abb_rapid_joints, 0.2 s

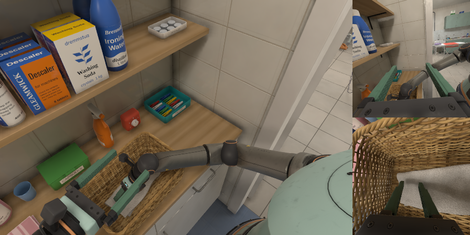R joints 57 5 -66 74 -132 68 61, 536 88 923, 33 40 -86, 5 -91 -41, 40. L joints 45 43 -7 121 -66 65 -22, 388 96 1314, 19 -98 -7, -98 -18 -4, 80. Torso joints 414. Camera 141 200 1725, 48 -49 -73, -72 -69 -1
T_ROB_R: MoveAbsJ [57.4,4.8,-65.5,74.1,-132.2,68.0,61.2], vmax, fine, tool0;
T_ROB_R: g_MoveTo 39.6;
T_ROB_L: MoveAbsJ [44.6,42.5,-6.9,120.9,-66.5,64.5,-22.0], vmax, fine, tool0;
T_ROB_L: g_MoveTo 80.0;
Set_torso [414.2];

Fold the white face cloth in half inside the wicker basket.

T_ROB_R: MoveAbsJ [57.9,5.3,-65.2,75.2,-131.9,69.1,61.5], vmax, fine, tool0;
